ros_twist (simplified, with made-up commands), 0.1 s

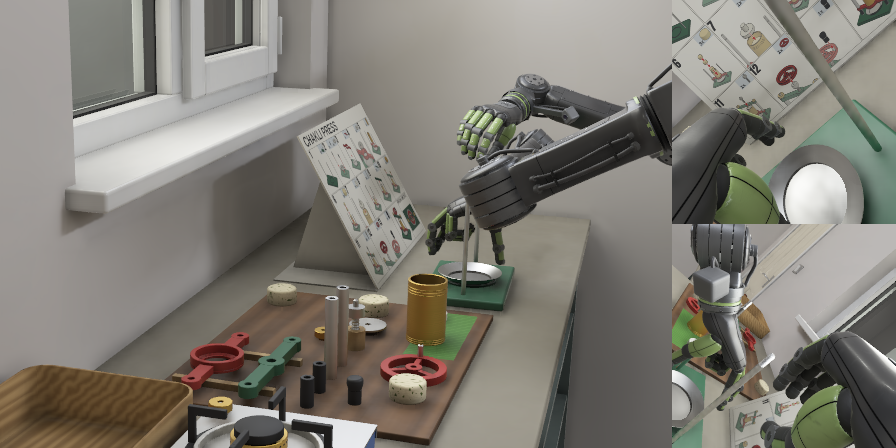R 549 -80 206, 11 58 -81, -15 81 57, 30, tips 15 25 124, 21 69 126, 4 70 125, -12 70 122, -28 72 109. L 495 54 68, 5 1 -100, -97 -25 -5, 96, tips 15 12 123, 23 -106 124, 6 -107 126, -10 -39 69, -22 -39 61. Base. Camera -394 1657 588, 57 -78 -25, -80 -60 2

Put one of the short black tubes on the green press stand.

right_twist: {linear: {x: 0.000, y: 0.000, z: 0.000}, angular: {x: 0.00, y: 0.00, z: 0.00}}
right_gripper: {position: 0.030}
right_thumb: {thumb_x: 0.000, thumb_y: 0.000, thumb_z: 0.000}
right_index: {index_x: 0.000, index_y: 0.000, index_z: 0.000}
right_middle: {middle_x: 0.000, middle_y: 0.000, middle_z: 0.000}
right_ring: {ring_x: 0.000, ring_y: 0.000, ring_z: 0.000}
right_little: {little_x: 0.000, little_y: 0.000, little_z: 0.000}
left_twist: {linear: {x: 0.005, y: 0.004, z: 0.059}, angular: {x: 0.00, y: 0.00, z: 0.00}}
left_gripper: {position: 0.086}
left_thumb: {thumb_x: 0.003, thumb_y: -0.171, thumb_z: 0.011}
left_index: {index_x: -0.001, index_y: 0.123, index_z: 0.012}
left_middle: {middle_x: -0.001, middle_y: 0.119, middle_z: -0.011}
left_ring: {ring_x: 0.000, ring_y: 0.000, ring_z: 0.000}
left_little: {little_x: 0.000, little_y: 0.000, little_z: 0.000}
cmd_vel: {linear: {x: 0.000, y: 0.000}, angular: {z: 0.00}}
